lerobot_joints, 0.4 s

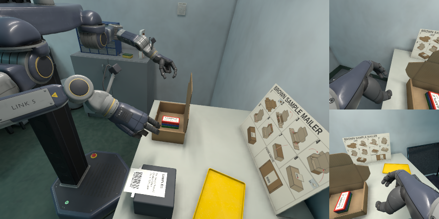R joints 88 80 -94 134 45 -53 100, 435 -207 966, 32 56 -77, 87 -49 0, 51, tips 15 14 125, 24 80 125, 6 80 125, -10 40 66, -21 39 59. L joints 85 87 -95 124 51 -44 98, 476 238 965, 32 -56 -76, -87 -50 0, 42, tips 15 -18 124, 24 -75 125, 6 -75 125, -10 -40 67, -22 -39 59. Torso joints 520. Base. Camera 509 -624 1319, -4 83 -56, 99 9 6
{"right_j1.pos": 88.3, "right_j2.pos": 80.1, "right_j3.pos": -94.0, "right_j4.pos": 134.1, "right_j5.pos": 45.4, "right_j6.pos": -52.8, "right_j7.pos": 100.2, "right_grip.pos": 53, "right_thumb_x.pos": 14.9, "right_thumb_y.pos": 13.8, "right_thumb_z.pos": 124.5, "right_index_x.pos": 23.8, "right_index_y.pos": 79.7, "right_index_z.pos": 125.5, "right_middle_x.pos": 6.2, "right_middle_y.pos": 79.7, "right_middle_z.pos": 125.5, "right_ring_x.pos": -10.2, "right_ring_y.pos": 40.1, "right_ring_z.pos": 66.2, "right_little_x.pos": -21.1, "right_little_y.pos": 39.1, "right_little_z.pos": 59.4, "left_j1.pos": 85.3, "left_j2.pos": 86.9, "left_j3.pos": -95.2, "left_j4.pos": 124.4, "left_j5.pos": 51.2, "left_j6.pos": -44.0, "left_j7.pos": 98.4, "left_grip.pos": 43, "left_thumb_x.pos": 15.1, "left_thumb_y.pos": -18.2, "left_thumb_z.pos": 124.4, "left_index_x.pos": 23.9, "left_index_y.pos": -74.9, "left_index_z.pos": 125.0, "left_middle_x.pos": 6.4, "left_middle_y.pos": -74.9, "left_middle_z.pos": 125.0, "left_ring_x.pos": -9.6, "left_ring_y.pos": -40.3, "left_ring_z.pos": 66.7, "left_little_x.pos": -21.7, "left_little_y.pos": -39.5, "left_little_z.pos": 59.2, "t1.pos": 520.5, "forward.pos": 0.0, "left.pos": 0.0, "turn_left.pos": 0.0}

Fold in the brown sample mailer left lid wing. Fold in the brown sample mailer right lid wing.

{"right_j1.pos": 88.4, "right_j2.pos": 80.1, "right_j3.pos": -94.0, "right_j4.pos": 134.2, "right_j5.pos": 45.4, "right_j6.pos": -52.7, "right_j7.pos": 100.2, "right_grip.pos": 53, "right_thumb_x.pos": 15.1, "right_thumb_y.pos": 14.3, "right_thumb_z.pos": 124.5, "right_index_x.pos": 23.7, "right_index_y.pos": 79.6, "right_index_z.pos": 125.5, "right_middle_x.pos": 6.2, "right_middle_y.pos": 80.3, "right_middle_z.pos": 125.5, "right_ring_x.pos": -10.3, "right_ring_y.pos": 40.1, "right_ring_z.pos": 66.2, "right_little_x.pos": -21.6, "right_little_y.pos": 39.1, "right_little_z.pos": 59.7, "left_j1.pos": 85.4, "left_j2.pos": 86.9, "left_j3.pos": -95.2, "left_j4.pos": 124.6, "left_j5.pos": 51.1, "left_j6.pos": -44.0, "left_j7.pos": 98.5, "left_grip.pos": 43, "left_thumb_x.pos": 15.0, "left_thumb_y.pos": -18.2, "left_thumb_z.pos": 124.4, "left_index_x.pos": 23.9, "left_index_y.pos": -75.0, "left_index_z.pos": 124.9, "left_middle_x.pos": 6.3, "left_middle_y.pos": -74.4, "left_middle_z.pos": 125.1, "left_ring_x.pos": -9.6, "left_ring_y.pos": -40.3, "left_ring_z.pos": 66.6, "left_little_x.pos": -21.6, "left_little_y.pos": -39.5, "left_little_z.pos": 59.3, "t1.pos": 520.5, "forward.pos": 2.1, "left.pos": 11.2, "turn_left.pos": -1.8}
